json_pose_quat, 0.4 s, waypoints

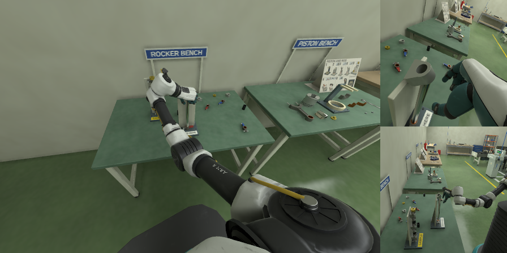R 625 -311 286, 28 -26 -92, -25 -95 19, 32, tips 15 15 124, 15 79 126, 6 44 74, -10 40 66, -22 39 59. Base. Head -26 44. Camera 86 -39 703, 62 -32 -72, -44 -90 2
{"arm": {"position": [0.625, -0.311, 0.286], "rotation": [0.115, 0.975, -0.108, 0.159], "gripper": 0.032, "thumb": [0.015, 0.015, 0.124], "index": [0.015, 0.079, 0.126], "middle": [0.006, 0.044, 0.074], "ring": [-0.010, 0.040, 0.066], "little": [-0.022, 0.039, 0.059]}, "base": [0.000, 0.000, 0.000], "head": [-0.459, 0.762]}

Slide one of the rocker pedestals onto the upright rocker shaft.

{"arm": {"position": [0.643, -0.307, 0.352], "rotation": [0.126, 0.985, -0.066, 0.102], "thumb": [0.015, 0.014, 0.124], "ring": [-0.010, 0.041, 0.065], "little": [-0.021, 0.039, 0.059]}, "head": [-0.457, 0.762]}
